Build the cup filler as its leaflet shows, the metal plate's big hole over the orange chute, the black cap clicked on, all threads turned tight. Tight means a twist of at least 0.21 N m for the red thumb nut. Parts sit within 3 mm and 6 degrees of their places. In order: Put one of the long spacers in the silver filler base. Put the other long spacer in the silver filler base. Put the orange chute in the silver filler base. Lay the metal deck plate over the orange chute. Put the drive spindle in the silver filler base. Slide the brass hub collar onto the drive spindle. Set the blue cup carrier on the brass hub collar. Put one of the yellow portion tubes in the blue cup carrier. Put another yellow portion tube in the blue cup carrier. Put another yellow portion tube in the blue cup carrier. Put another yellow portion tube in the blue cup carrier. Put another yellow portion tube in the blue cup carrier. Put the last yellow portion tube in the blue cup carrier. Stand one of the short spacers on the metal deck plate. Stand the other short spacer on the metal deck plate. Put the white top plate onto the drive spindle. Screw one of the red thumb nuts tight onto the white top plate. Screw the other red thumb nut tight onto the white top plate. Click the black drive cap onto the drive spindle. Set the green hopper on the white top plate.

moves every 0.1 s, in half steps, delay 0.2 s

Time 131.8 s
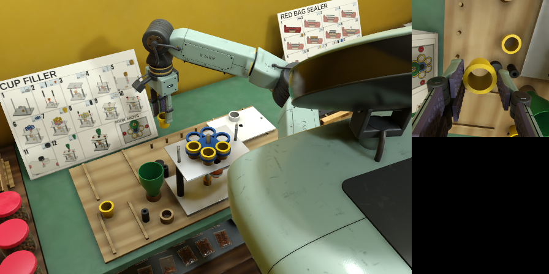C542 R475669464499600501562501422037e558631442

R581440446498474499500
R584444445499474498500e577466462
R584448445499476498500e577462456
R586456443498478499500e574480459
R586468443498480499500e572498461
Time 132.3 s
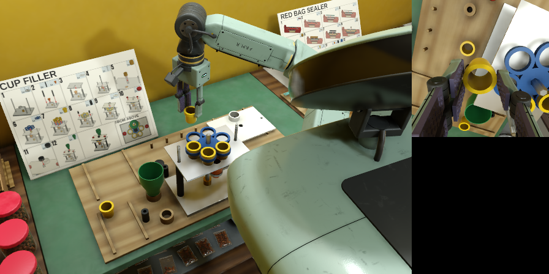C542 R494655451499600501577501436037e578624435

R574496452498486499500e570492453
R556522464498490499500e561496458
R533540478e541508476
R514544490
R503528497
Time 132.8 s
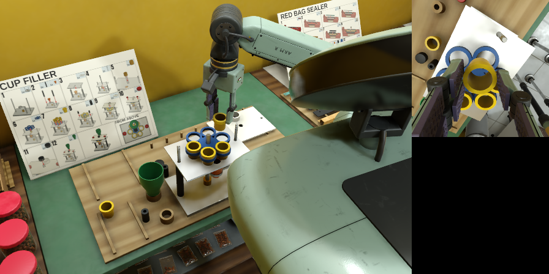C542 R514651438500600501586501449037e597621424

R500510500
hold
hold
R501502502
R502506501
R502512501
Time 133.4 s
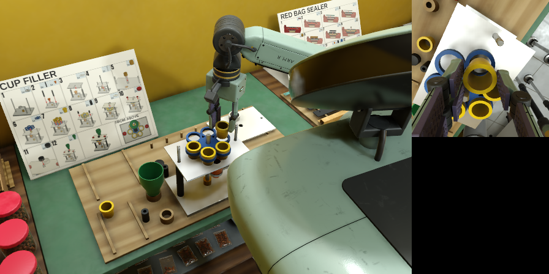C542 R515656437500600500586500449037e600623423

R500516500
R498520501
R500524500
R500528500
R501530498
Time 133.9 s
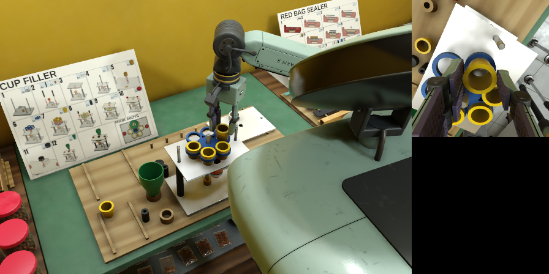C542 R515659438500600500586500449037e600625424

R499520498
R500506500
hold
hold
R500500500500500500510
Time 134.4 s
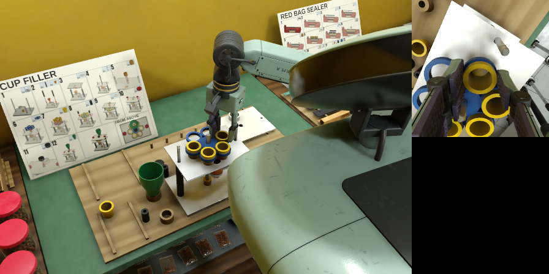C542 R515665438500600500586500449037e601628424

R500500500500500500507
hold
hold
R500496500
R499476498
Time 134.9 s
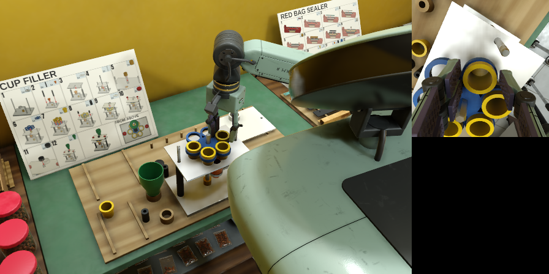C542 R515665438500600500586500449044e601628424

R495452497500498500500
R477430492500494500500
R456422483499488498510
R428438472499480498500
R406462462500474500500
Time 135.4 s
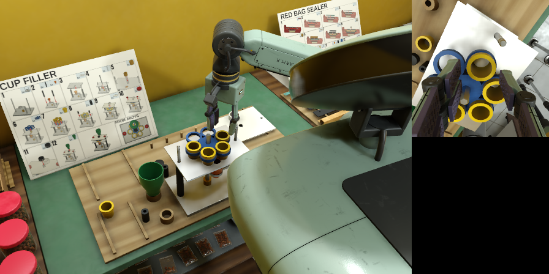C542 R513656437499600500587500451044e598624424

R395490459500470500500
R393506457500466500500e402480529
R394518457501464502500
R397524458501462502500
R397530460501460502500
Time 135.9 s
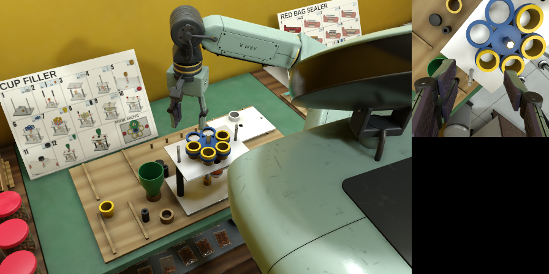C542 R490648427501600500596499473054e575615431

R397536460501460502500
R397542460501460502500
R402548461501460502500
R407558464499460502500
R412568467499462502500
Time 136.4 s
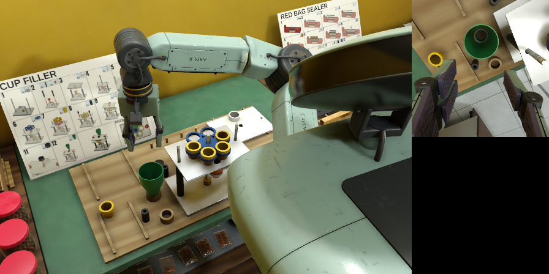C542 R464655416501600500600499507054e549616437

R421580470501464502500
R432590473501468502500
R448598479501472502500
R463598487501478502500
R479586493501486502500
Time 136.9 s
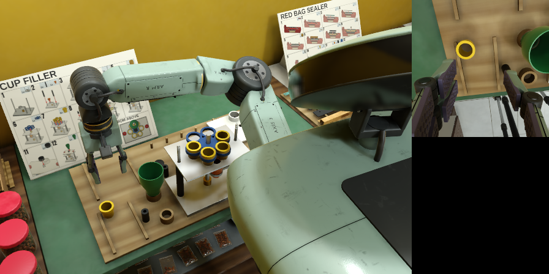C542 R442674407501600500592500539054e526626438

R491568496
R498538499
hold
hold
hold
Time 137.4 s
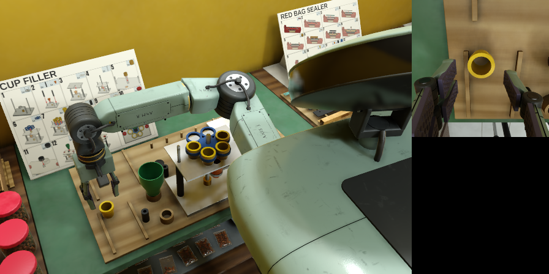C542 R437692405500600500587500549054e520636439

R501514502
R502526501
R502530501
R501526502
R500528500
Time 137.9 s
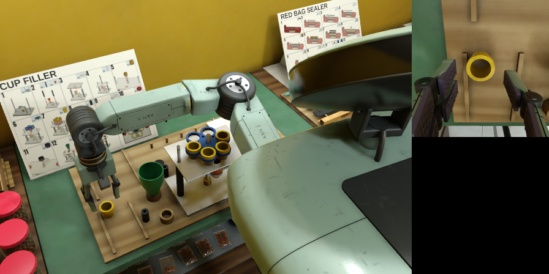C542 R437695405500600500587500549054e521637439

R500528500
R500518500500498500500
R500508500
hold
hold
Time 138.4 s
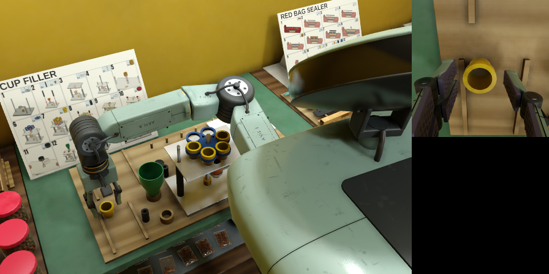C542 R437702406500600500587500549054e521640440

R500500500500500500480
hold
hold
hold
hold
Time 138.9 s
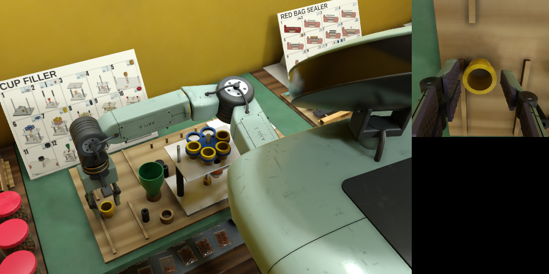C542 R437702406500600500587500550043e521640440

hold
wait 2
R500480500
R502454501
R512426505
R522410512
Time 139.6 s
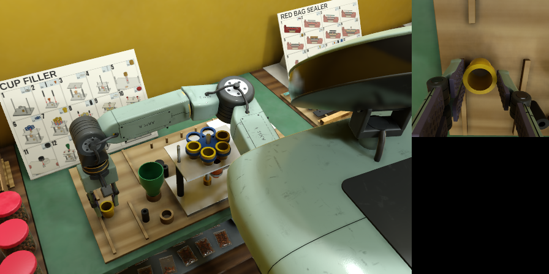C542 R437702406500600500587500550037e521640440

R537408521
R549412528
R564416534
R568424537
R576432541
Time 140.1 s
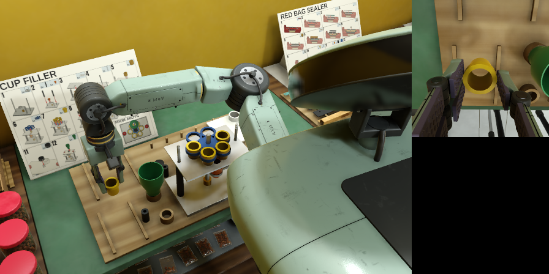C542 R444679410499600500587501550037e529630440

R581438544e581476498
R583444545
R586446549
R588452548
R591456549
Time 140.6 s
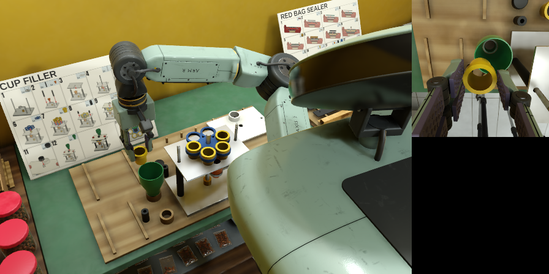C542 R464661420499600500587501550037e549623440

R591460549
R591464551e584488474
R593472551e587478463
R595482550e583488464
R578506542e574496467
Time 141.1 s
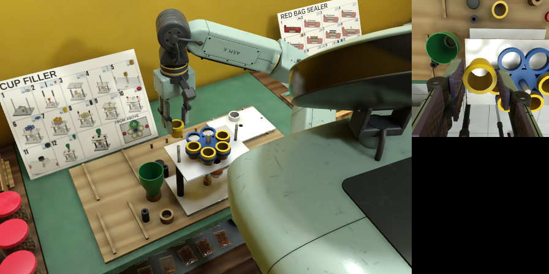C542 R487650433499600500587501550037e571623437

R562530535e563502472
R536542519e539510485
R514542506
R502528501
R498510501
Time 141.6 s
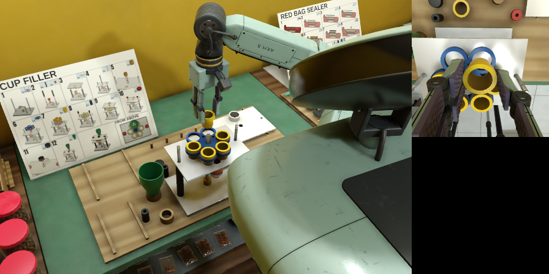C542 R505653443500600500587500550037e589622429

hold
hold
R500502500
R500506500
R500510500
R500516500
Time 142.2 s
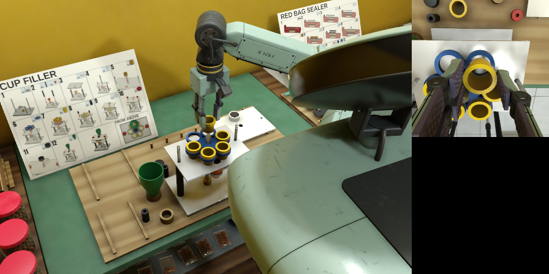C542 R505656443500600500587500550037e590624430

R500522500
R500526500
R500528500
R502528499
R502518499
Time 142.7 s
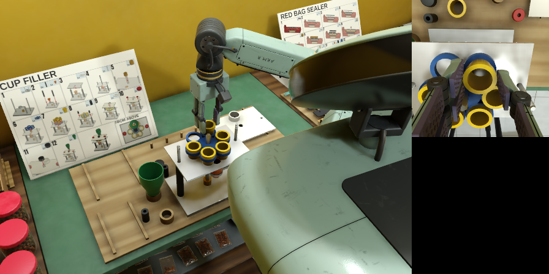C542 R505661443500600500587500550037e591626430

hold
hold
hold
R500500500500500500510
R500500500500500500507
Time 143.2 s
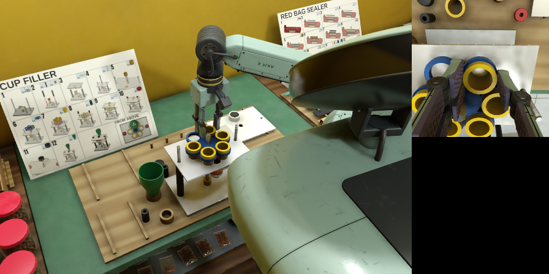C542 R506665443500600500587500550037e592628431

hold
hold
R500496500
R498480501
R495462504500502500500
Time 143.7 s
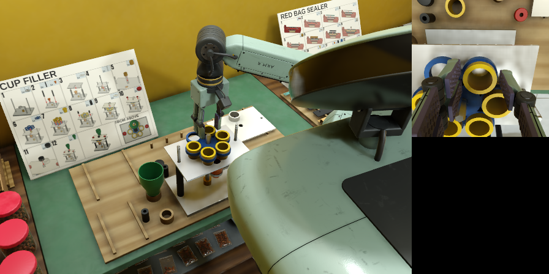C542 R505665443500600500587500550045e592628431

R482456511500512500500
R466466520500524500510
R445494532500542500500
R432524540500560500500
R436552537500572500500e449482512
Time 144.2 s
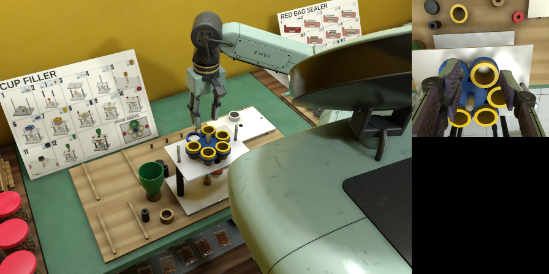C542 R502657445500600500591500542045e587623431

R450570529500576500500
R465586522502580501500e477528521
R475594515502578501500e488546524
R484598509501570502500e497540518
R491592505501562502500e499528511
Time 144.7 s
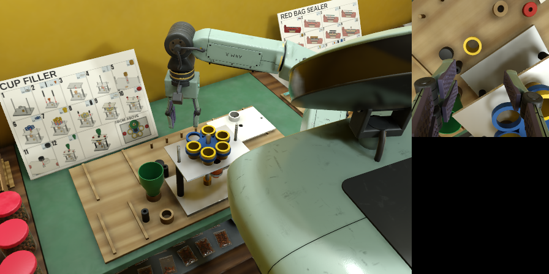C542 R488668453501600499599499488054e575622435

R496576501501542502500
R498556501501522502500
R500532500
R499512498500502500500
hold
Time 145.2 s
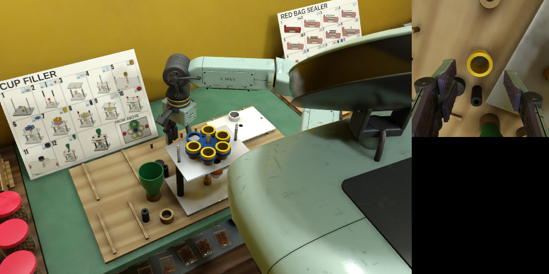C542 R485691455500600500579500439054e574630439

hold
R500512500
R500524500
R498530499
R498528499
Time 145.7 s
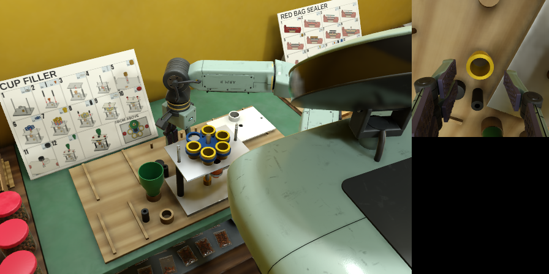C542 R485694455500600500579500438054e574630439

R499528498
R502526499
R500518500
R500510500
hold
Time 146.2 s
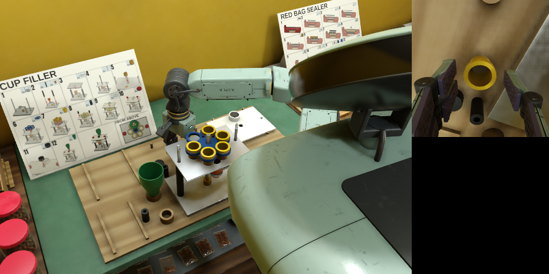C542 R485701455500600500579500439055e574634440

hold
R501500502500500500480
hold
R500500500
hold
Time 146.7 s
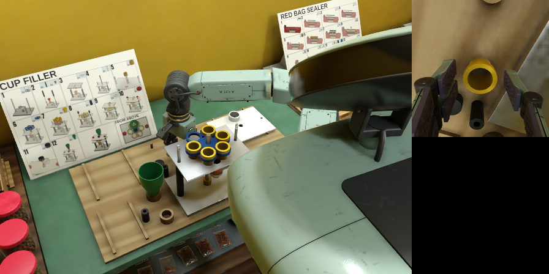C542 R485702455500600500579500439053e574634440

hold
hold
hold
hold
R500480500
R500456500
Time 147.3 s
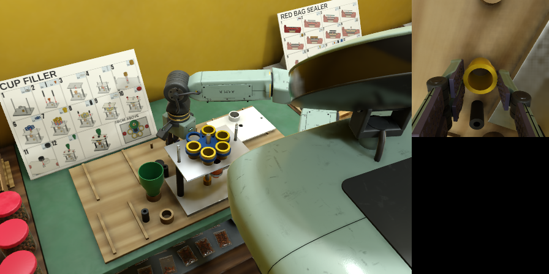C542 R485702455500600500579500439037e574634440

R500430500500498500500
R500416500500496500500
R500406500500494500500
R500398500500494500500
R500396500499492498500
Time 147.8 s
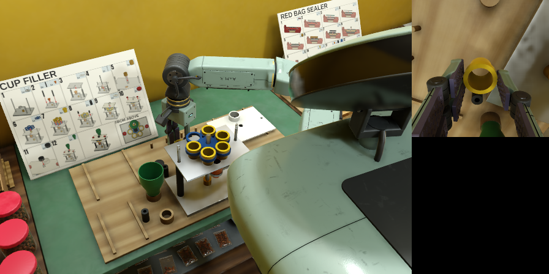C542 R485687455500600500580500440037e574629438

R503400495499492498500
R508402485500492500500
R519408470500492500500
R532428450499492498500
R542454434499494498500
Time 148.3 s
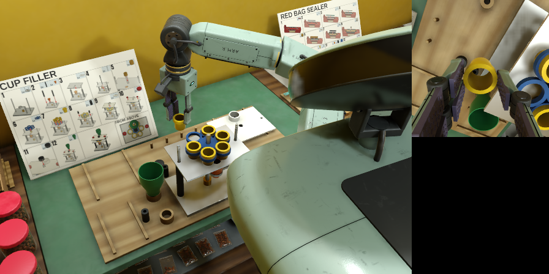C542 R486661453499600500584501446037e573618434

R540482437499496498500e542502486
R534502449e532526502
R521520469e519532509
R509528487e510524507
R501520498498500501500e504512505
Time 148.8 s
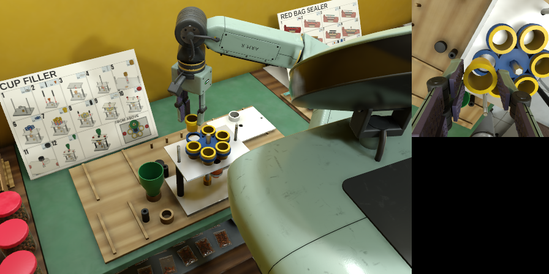C542 R495652439500600501586501449037e581616430

Re502504501
R500502500
hold
hold
R500504500
R500506500
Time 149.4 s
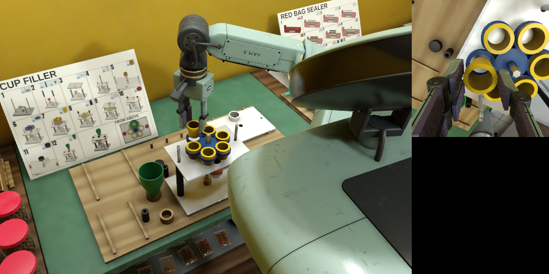C542 R496656438500600500586500449037e583619431

R500512500
R502516499
R502522499
R499524498
R498530499
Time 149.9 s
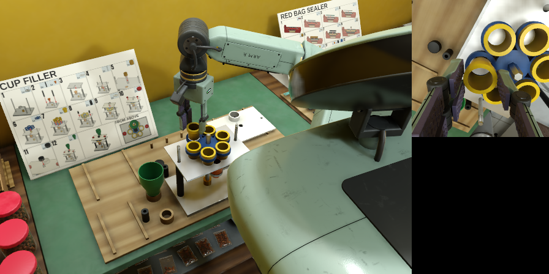C542 R496659438500600500586500449037e583620431

R500530500
R500520500
R500506500
hold
hold
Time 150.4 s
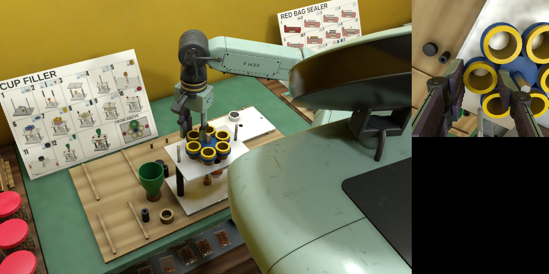C542 R496665438500600500586500449037e584623432

hold
R500500500500500500510
R500500500500500500507
hold
hold
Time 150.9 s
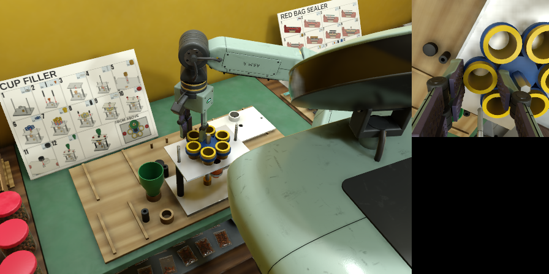C542 R496665437500600500586500449039e584623432

R499488498
R498466499
R485448483
R463446458
R442458435500500500492
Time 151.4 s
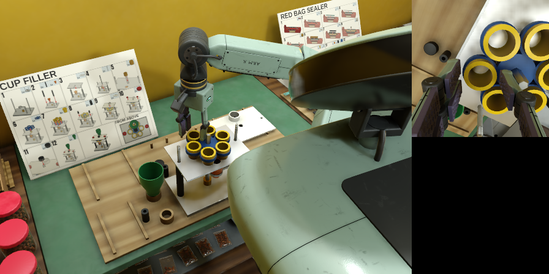C542 R496662437500600500586500449045e584621432

R428472420e422482518
R423492418e415492522
R423508418e409504523
R427530419e407516524
R436556428e422522520
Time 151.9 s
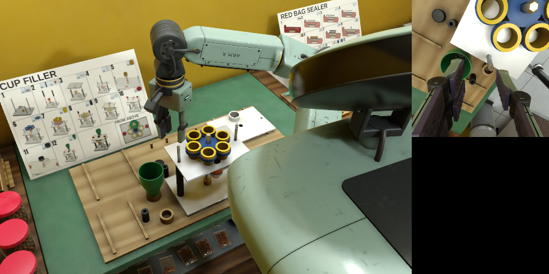C542 R481653421500600500586500449037e568615434

R449582444
R463598458
R475608472e462566527
R485610483e471580531
R492602492
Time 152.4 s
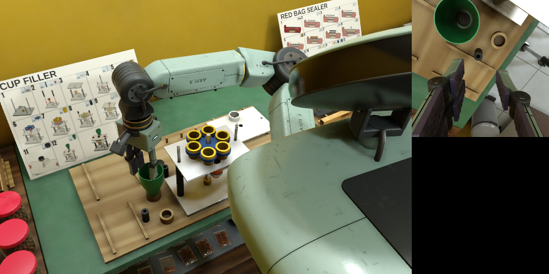C542 R466669404501600500586500449037e549619438

R497580497
R499550498
R500524500
hold
hold
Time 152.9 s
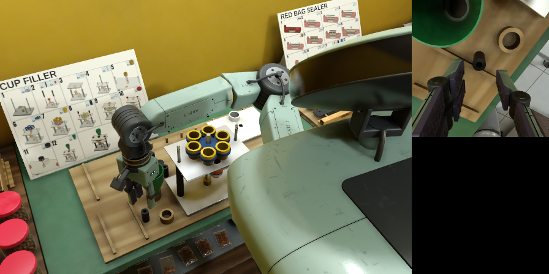C542 R464691401500600500586500449037e544633443

hold
R501512502
R499524502
R499532502
R498532501
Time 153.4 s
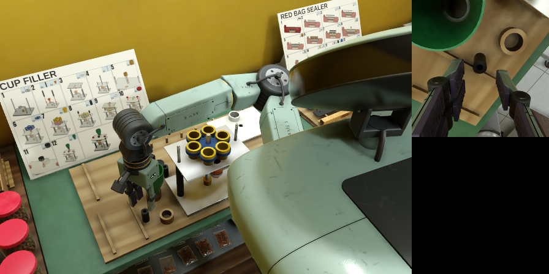C542 R464693401500600500586500449037e544634443

R500532500
R500530500
R500520500
R500510500
hold
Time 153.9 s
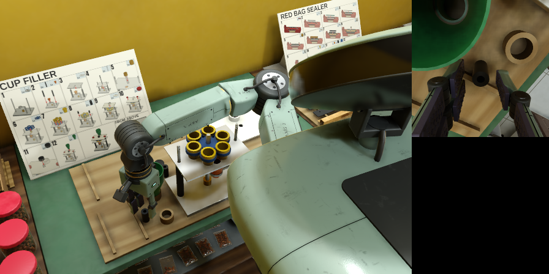C542 R464702402500600500586500449037e543637444

hold
R500500500500500500463
hold
hold
hold
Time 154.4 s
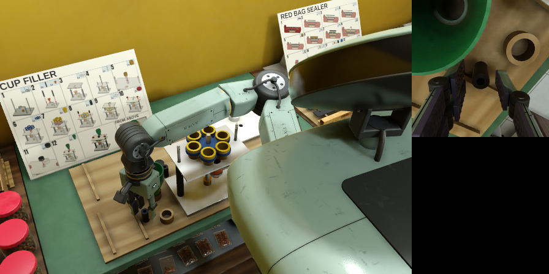C542 R464703402500600500586500449035e543638444

hold
hold
hold
hold
hold
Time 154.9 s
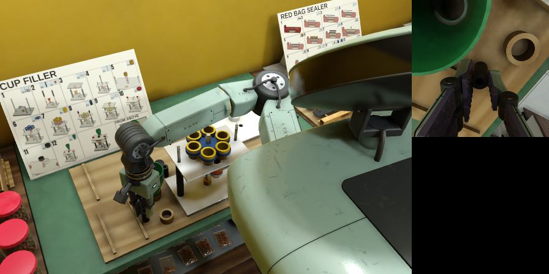C542 R464703402500600500586500449018e543638444

hold
R500480500
R500456500
R502430501
R505414503
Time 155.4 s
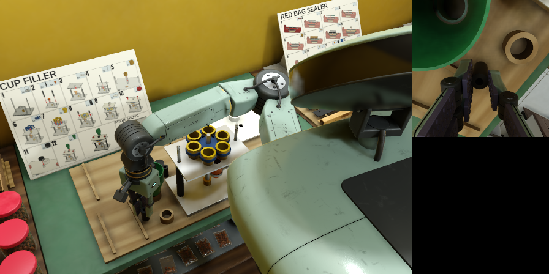C542 R464700402500600500586500449017e544637444

R508404506
R511398509
R516400514
R524402520
R533406528
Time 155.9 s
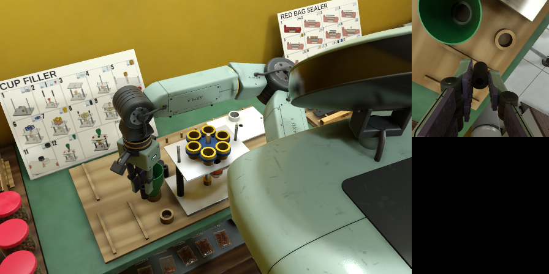C542 R466676403499600500586501449017e547628441

R541412536
R552422546
R560434550
R560450550
R553466548
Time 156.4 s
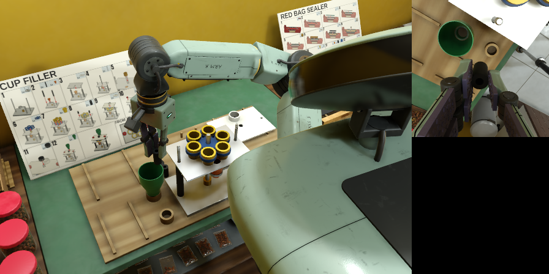C542 R476654412499600500586501449017e557620438

R537490535
R523510523
R511512509
hold
hold
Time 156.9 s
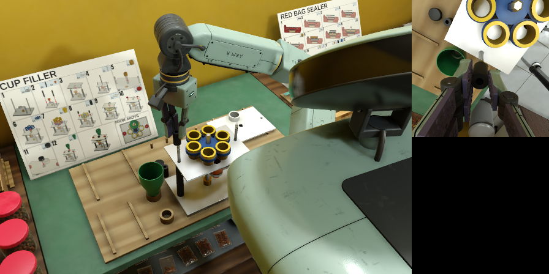C542 R486649421500600500586500449017e568622437

hold
R502502499502500501500
R504502499503500503500
R504500499501500504500
hold
hold
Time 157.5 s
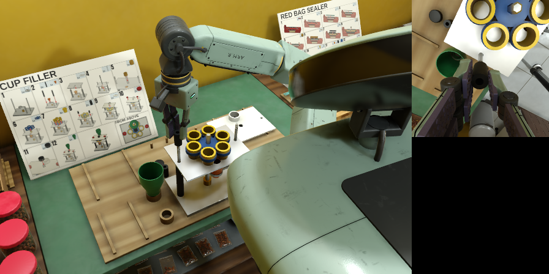C542 R487649421499600501586502449017e569623437

hold
R498502501
R496506501
R496510501
R498512501
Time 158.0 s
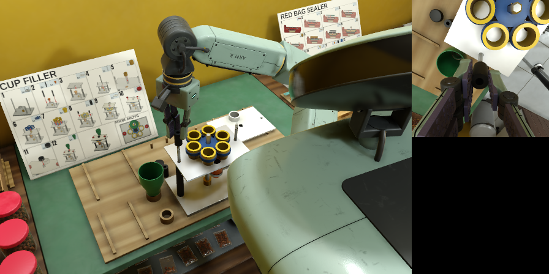C542 R487650421498600501586502449017e570623437

R500512500
R500512500e509494495
R500510500e510490493
hold
hold
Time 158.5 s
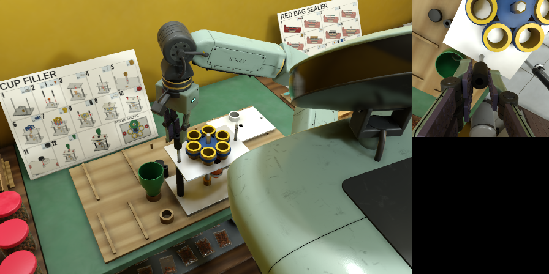C542 R486653421498600501586502449017e570624437

hold
R500514500
R500528500
R500544500
R500550500
R500546500
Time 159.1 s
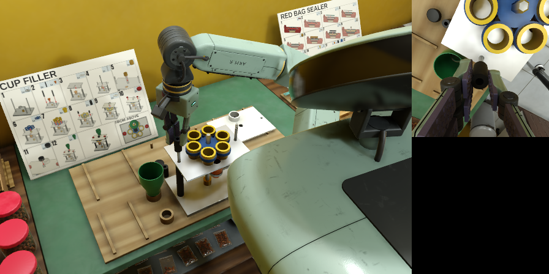C542 R486655421498600501586502449017e571624437

R500534500
R500518500
hold
hold
R500500500500500500512
